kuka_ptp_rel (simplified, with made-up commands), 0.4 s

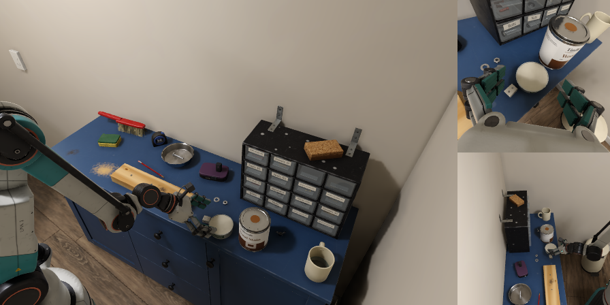R joints -27 21 159 -30 50 -137, 566 162 82, 75 -6 -66, -8 -100 0, 113. Torso joints 14. Camera 449 -493 974, 21 72 -66, 96 -28 0

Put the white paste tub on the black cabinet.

PTP_REL {A1 2.41, A2 8.46, A3 3.85, A4 1.60, A5 -1.09, A6 -2.52}
GRIP(99.7)
